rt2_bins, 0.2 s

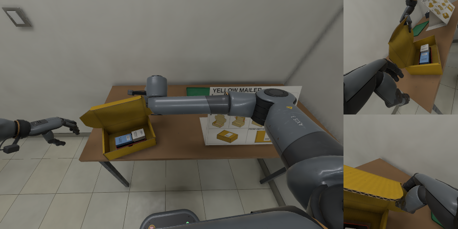R 617 54 916, 4 22 -97, 100 -2 4, 0, tips 17 38 123, 24 53 124, 6 52 125, -13 50 121. L 480 396 888, 3 -12 -99, -78 62 -10, 45, tips 17 -16 123, 26 -78 124, 6 -78 125, -15 -77 121. Base. Head -7 49. Camera 127 -9 1377, 66 -8 -75, -12 -99 0

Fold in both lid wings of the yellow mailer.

0 128 128 128 128 128 128 255 128 128 128 128 128 128 128 128 128 128 128 128 105 114 122 133 129 106 149 128 128 128 128 128 128 128 128 128 128 128 128 128 128 128 128 128
